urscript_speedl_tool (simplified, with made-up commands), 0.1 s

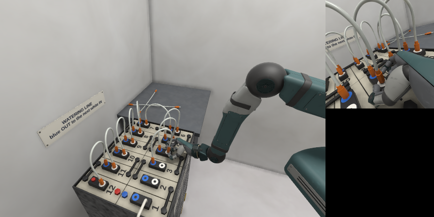R 12 590 525, -89 44 -16, -20 -6 98, 19, tips 16 23 107, 17 69 107, 7 44 68. Base. Camera 1479, 0 54 84, 100 1 0

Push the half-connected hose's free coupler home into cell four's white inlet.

speedl(in_tool([0.016, 0.001, -0.013, 0.03, -0.01, 0.04]), a=5)
rq_move(213)
set_thumb([0.000, 0.000, 0.000])
set_index([0.000, 0.000, 0.000])
set_middle([-0.005, -0.003, 0.017])
set_base([0.000, 0.000, 0.00])
